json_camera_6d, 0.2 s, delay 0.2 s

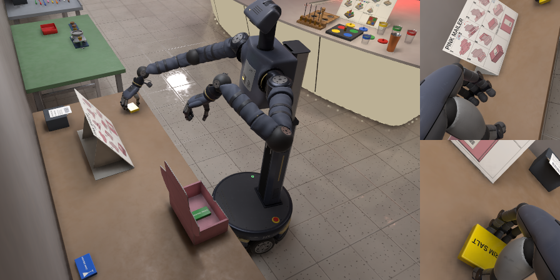R -466 -195 2127, -3 77 64, -79 38 -49, 51, tips 15 12 124, 21 78 125, 4 78 125, -13 78 122, -28 74 109. L -52 -100 1526, -2 77 64, 95 22 -23, 40, tips 15 -20 124, 21 -75 126, 4 -75 126, -12 -75 122, -27 -77 109. Base. Camera 2045, 3 -77 -64
{"right": {"position": [-0.466, -0.195, 2.127], "rotation": [0.615, 0.517, -0.595, -0.788, 0.377, -0.487], "gripper": 0.051, "thumb": [0.015, 0.012, 0.124], "index": [0.021, 0.078, 0.125], "middle": [0.004, 0.078, 0.125], "ring": [-0.013, 0.078, 0.122], "little": [-0.028, 0.074, 0.109]}, "left": {"position": [-0.052, -0.100, 1.526], "rotation": [0.322, -0.595, 0.736, 0.947, 0.223, -0.234], "gripper": 0.040, "thumb": [0.015, -0.020, 0.124], "index": [0.021, -0.075, 0.126], "middle": [0.004, -0.075, 0.126], "ring": [-0.012, -0.075, 0.122], "little": [-0.027, -0.077, 0.109]}, "base": [0.000, 0.000, 0.000]}

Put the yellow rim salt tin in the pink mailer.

{"right": {"position": [-0.465, -0.246, 2.083], "rotation": [0.616, 0.516, -0.595, -0.788, 0.377, -0.487], "gripper": 0.036, "thumb": [0.016, 0.031, 0.122], "index": [0.021, 0.066, 0.123], "middle": [0.004, 0.072, 0.124], "ring": [-0.012, 0.077, 0.122], "little": [-0.028, 0.073, 0.109]}, "left": {"position": [-0.052, -0.100, 1.526], "rotation": [0.322, -0.595, 0.736, 0.947, 0.223, -0.233], "gripper": 0.040, "thumb": [0.015, -0.019, 0.124], "index": [0.021, -0.074, 0.126], "middle": [0.004, -0.075, 0.126], "ring": [-0.012, -0.075, 0.122], "little": [-0.027, -0.077, 0.109]}, "base": [0.000, 0.000, -0.001]}
